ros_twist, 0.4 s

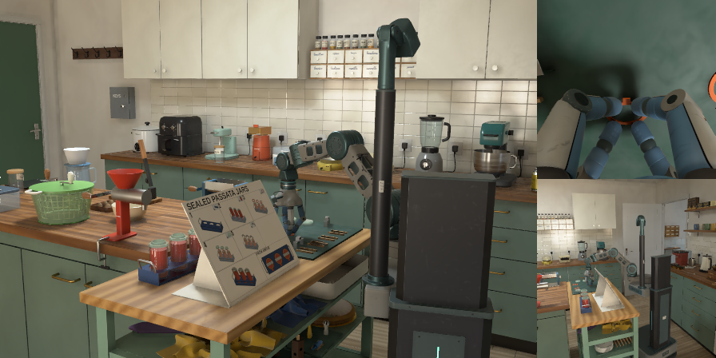R 401 536 36, 0 0 -100, 90 44 0, 24, tips 0 -21 156, 21 0 156, 0 22 156, -22 0 156. Base. Camera -1568 64 578, 95 26 -17, 27 -96 1

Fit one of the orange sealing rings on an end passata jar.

twist: {linear: {x: -0.080, y: -0.034, z: 0.142}, angular: {x: 0.22, y: -0.13, z: 0.35}}
gripper: {position: 0.021}
thumb: {thumb_x: 0.000, thumb_y: 0.000, thumb_z: 0.000}
index: {index_x: 0.000, index_y: 0.000, index_z: 0.000}
middle: {middle_x: 0.000, middle_y: 0.000, middle_z: 0.000}
ring: {ring_x: 0.000, ring_y: 0.000, ring_z: 0.000}
cmd_vel: {linear: {x: 0.000, y: 0.000}, angular: {z: 0.000}}
